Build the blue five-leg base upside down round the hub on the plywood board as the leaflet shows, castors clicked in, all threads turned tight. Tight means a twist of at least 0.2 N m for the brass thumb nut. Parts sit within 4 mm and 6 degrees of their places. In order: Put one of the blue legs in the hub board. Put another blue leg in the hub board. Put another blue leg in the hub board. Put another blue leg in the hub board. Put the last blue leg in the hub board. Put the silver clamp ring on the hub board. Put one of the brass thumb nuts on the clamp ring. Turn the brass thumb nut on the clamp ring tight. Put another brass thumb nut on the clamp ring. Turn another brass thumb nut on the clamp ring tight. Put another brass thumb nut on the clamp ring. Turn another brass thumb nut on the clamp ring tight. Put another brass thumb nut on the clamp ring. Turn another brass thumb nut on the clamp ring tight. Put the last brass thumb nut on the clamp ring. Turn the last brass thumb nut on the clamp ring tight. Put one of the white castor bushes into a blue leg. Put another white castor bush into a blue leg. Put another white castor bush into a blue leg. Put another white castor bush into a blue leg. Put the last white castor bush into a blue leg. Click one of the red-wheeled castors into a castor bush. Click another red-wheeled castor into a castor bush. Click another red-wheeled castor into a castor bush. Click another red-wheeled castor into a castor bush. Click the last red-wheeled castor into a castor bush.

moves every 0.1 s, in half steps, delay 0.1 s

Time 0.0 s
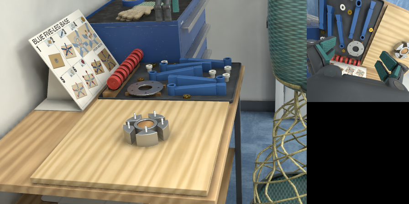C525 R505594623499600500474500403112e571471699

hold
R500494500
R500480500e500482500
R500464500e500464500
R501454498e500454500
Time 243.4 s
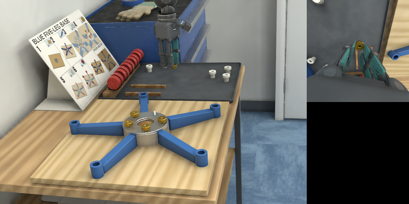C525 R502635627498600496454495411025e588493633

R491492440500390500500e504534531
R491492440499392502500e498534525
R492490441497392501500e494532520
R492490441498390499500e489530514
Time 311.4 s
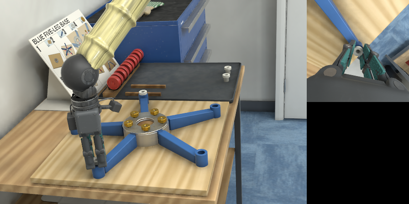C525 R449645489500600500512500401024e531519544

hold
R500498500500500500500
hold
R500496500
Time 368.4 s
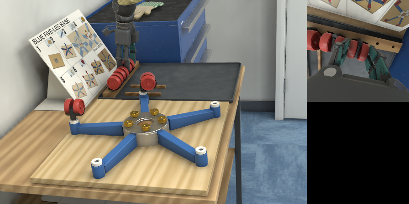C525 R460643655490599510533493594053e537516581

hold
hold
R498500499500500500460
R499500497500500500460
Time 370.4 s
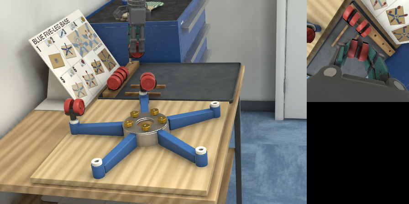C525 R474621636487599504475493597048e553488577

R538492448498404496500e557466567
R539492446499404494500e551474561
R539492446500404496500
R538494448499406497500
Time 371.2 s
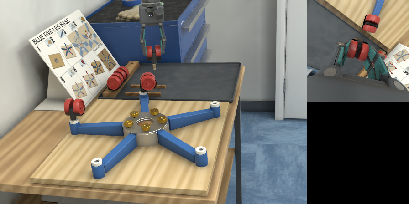C525 R490618613497600492401496487048e574476600

R539496449501406498500e533498542
R539498449501406498500e528500534
R538498448502406501500e526500530
R538498448502406501500e524500529
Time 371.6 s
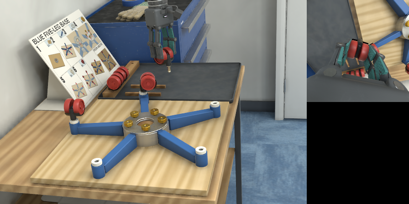C525 R498618602502600493433497426048e581475607

R539498449502406501500e521502530
R539500449500406500500e520506529
R538500448500406500500e520508529
R538500448499406502500e519510531
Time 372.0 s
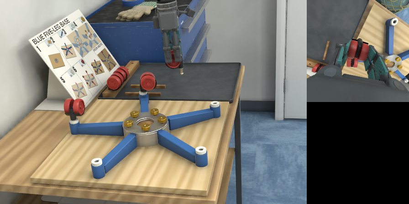C525 R506618591505600498499498400048e586476613

R538500448499406502500e517510530
R538502448499406502500e514514530
R538504448498406503500e512518534
R538504448496406502500e511520535
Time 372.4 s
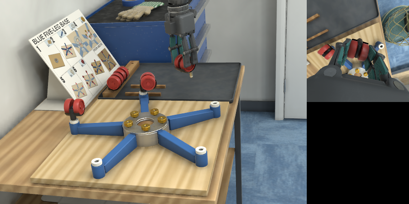C525 R514618580503600501565499424048e590478619

R538504448496406502500e508522533
R538506448497406501500e503526533
R541510446497408501500e499526528
R546514439496410502500e492526521
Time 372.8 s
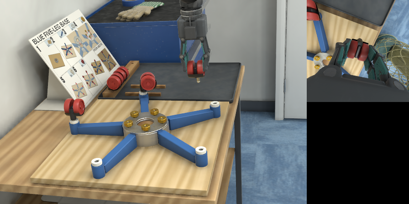C525 R522619569501600501599499485048e591482625

R548518436496424502500e484520507
R548526436497448501500e472510487
R539532446498472499500e466508479
R523530467
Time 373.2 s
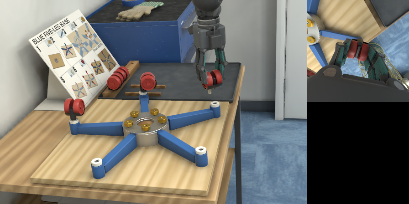C525 R532624556500600500594500533048e587485626

R511522486498498499500
hold
hold
hold
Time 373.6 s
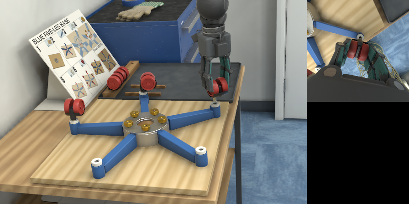C525 R534628553500600500593500536048e583487623

hold
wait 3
R500500500
hold
hold
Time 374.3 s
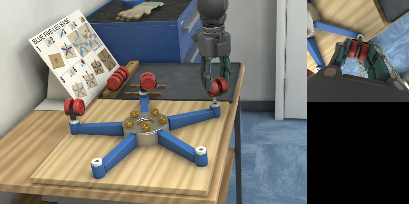C525 R534628553500600500593500536048e583487623

hold
R501500503
R501502506499502502500
R501504506
R502506504
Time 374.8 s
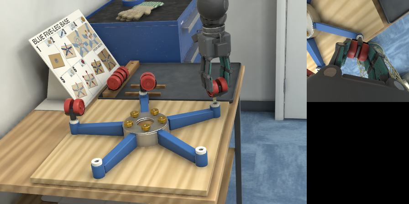C525 R534629554499600499594501535048e583487624

R502508501
R501510498
R500510500
R500508500
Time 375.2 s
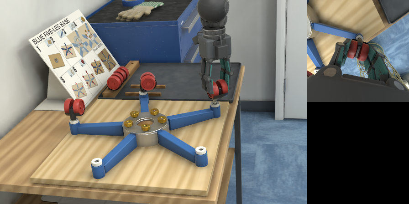C525 R535631554499600499594501535048e582487624

R499508497
R500508496
R500510496
R500510496
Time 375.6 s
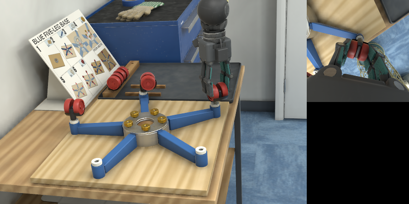C525 R534633554499600499594501535048e581488623

R502508497
R501508498
R501508498
R501510498
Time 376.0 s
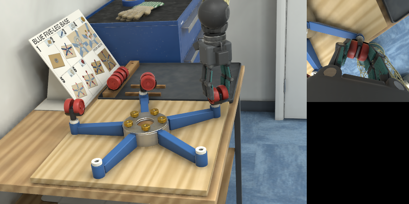C525 R535635553499600499594501535048e579488621

R501510498
R500514500
R500518500
R498500499500500500500
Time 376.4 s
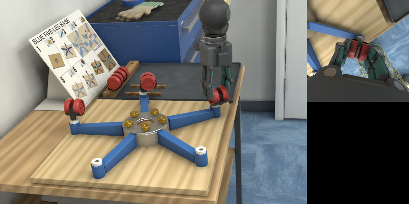C525 R535636553499600500594501535048e578488620

hold
hold
R503498499
hold
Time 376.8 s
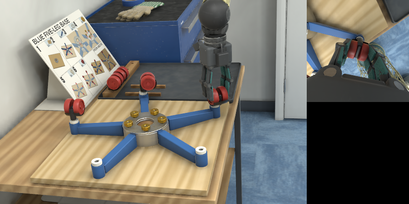C525 R534636553498600500594502534048e578488620

hold
R501496498499498497500
R501494498
hold
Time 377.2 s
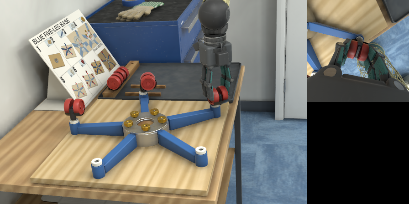C525 R535635553499600500594501534048e578488620

hold
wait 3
R499500497
R500502496
R500502496
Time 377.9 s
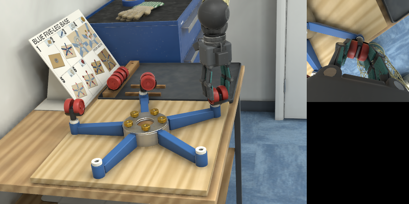C525 R535635553499600500594501534048e578488620

hold
hold
R501500498500498500511
hold
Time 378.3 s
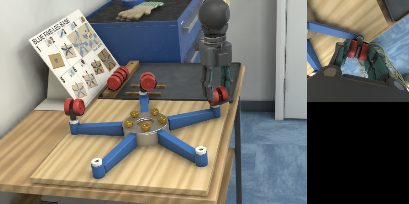C525 R535636553499600500594501534048e578488620

hold
hold
R500488500
R500466500
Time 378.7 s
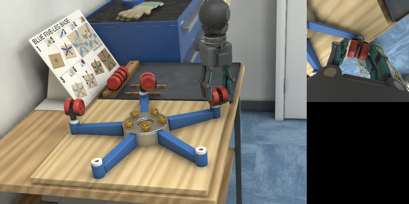C525 R535635553499600500594501535059e578488619

R496446502
R491436506e547486530
R469442523500498500500
R440454547500492500500
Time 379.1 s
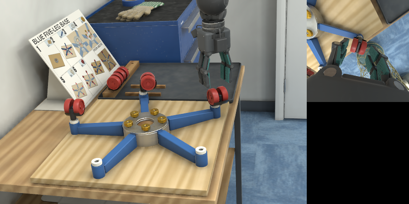C525 R533624554499600500594501535059e585484623

R417470568500482500500
R405484580501472498500e504546550
R398494582502464501500e492554542
R396500583503460502500e486552534
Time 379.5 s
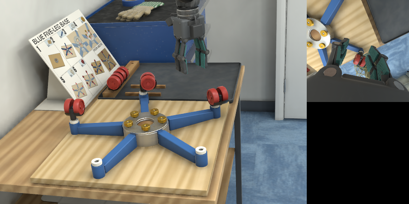C525 R515617569499600500587501549059e590490633

R398504582503460502500e478552527
R398508582502460504500e474550522
R397514584502460504500e470552514
R397518584504460505500e466554509
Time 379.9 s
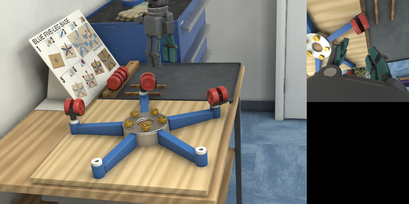C525 R493618588498600500568501573059e586502640

R397520581504460505500e462556507
R397522581502460504500
R398526582502462504500
R399532581501464506500
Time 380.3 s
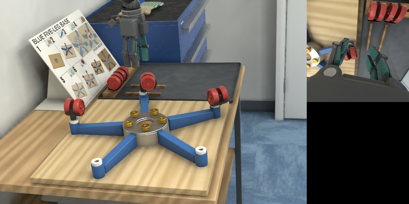C525 R471622606497600500544501590059e578514641

R409536573501470506500
R421540561502480504500e456560487
R442538544502490504500e461552487
R466536524
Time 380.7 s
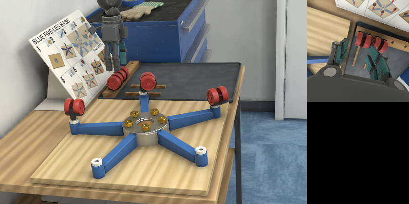C525 R453630622496600500526502596059e568528639

R486526510
R496512500
hold
hold
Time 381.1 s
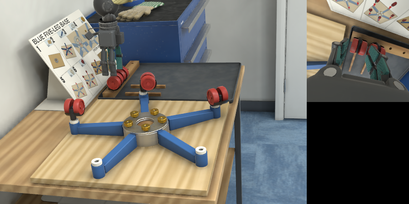C525 R450635624495600500526501597059e564533638

hold
hold
R501498498500500500495
hold
hold
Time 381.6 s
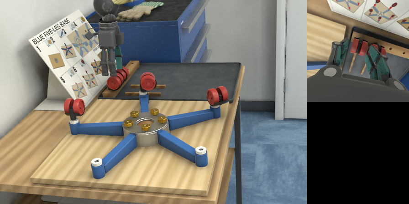C525 R450635624494600500526501597055e564533638

hold
R500500500
R502502501502500501500
R501504503
R501510503500502500500
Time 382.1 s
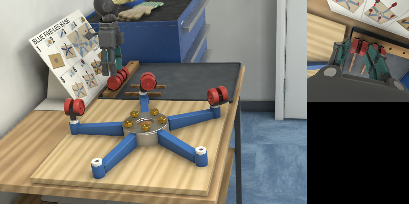C525 R450635624494600501526501597054e564532638

R502520501500502500500
R500532500
R498538499
R498534499
